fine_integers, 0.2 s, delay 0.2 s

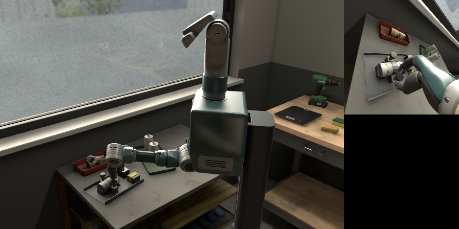R 499 -289 902, 0 -1 -100, 32 -95 1, 30, tips 15 24 124, 24 69 125, 7 70 125, -10 43 56, -22 41 52. Base. Camera 31 973 1800, 14 -91 -39, -99 -16 1
49901,-28930,90155,30895,5144,-77,3025,1473,2437,12387,2417,6915,12531,670,7010,12534,-993,4312,5623,-2182,4136,5194,0,0,0

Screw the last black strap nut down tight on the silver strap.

49791,-28954,90243,25642,18080,-96,3467,1474,2201,12382,2411,7157,12526,679,7151,12534,-985,4039,6531,-2074,3900,5761,5,-1,-5
